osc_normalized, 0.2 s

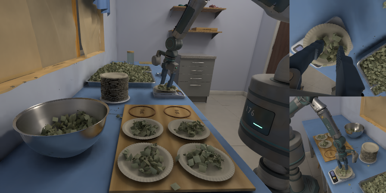R 438 -476 82, 15 -18 -97, 64 -73 23, 40. Base. Camera 617 531 342, -6 -94 -33, -100 5 3

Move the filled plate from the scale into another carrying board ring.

[-0.003, -0.005, -0.003, 0.005, 0.005, 0.001, 0.11, 0.000, 0.000, 0.000]
